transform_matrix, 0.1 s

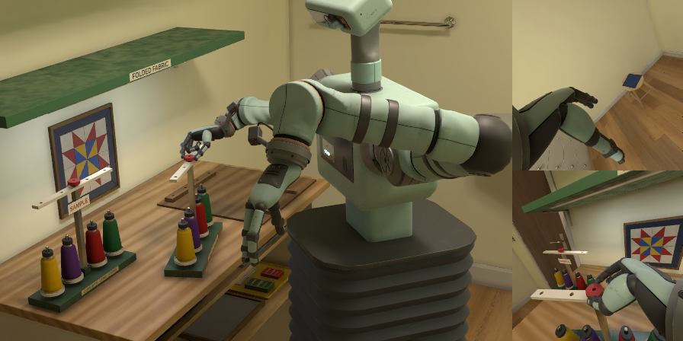R 311 -431 282, 53 64 -56, 77 -64 0, 10, tips 9 26 103, 14 60 105, 6 38 52. L 407 522 471, 0 0 -100, -71 -71 0, 81, tips 13 10 103, 18 -89 104, 3 -90 105. Base. Camera 705 1481 948, -27 -90 -34, -95 30 -3
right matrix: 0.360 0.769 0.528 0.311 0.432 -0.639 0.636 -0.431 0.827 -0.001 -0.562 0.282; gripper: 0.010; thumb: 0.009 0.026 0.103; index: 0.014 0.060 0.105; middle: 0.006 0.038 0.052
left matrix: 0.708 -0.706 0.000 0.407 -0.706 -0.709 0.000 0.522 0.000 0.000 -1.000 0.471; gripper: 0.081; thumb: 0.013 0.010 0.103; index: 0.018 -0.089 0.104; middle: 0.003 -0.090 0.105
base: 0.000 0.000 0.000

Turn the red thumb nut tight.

right matrix: 0.360 0.763 0.536 0.311 0.431 -0.646 0.630 -0.433 0.828 0.004 -0.561 0.281; gripper: 0.000; thumb: 0.015 0.047 0.094; index: 0.017 0.034 0.094
left matrix: 0.708 -0.706 0.001 0.408 -0.706 -0.708 0.001 0.522 0.000 -0.001 -1.000 0.471
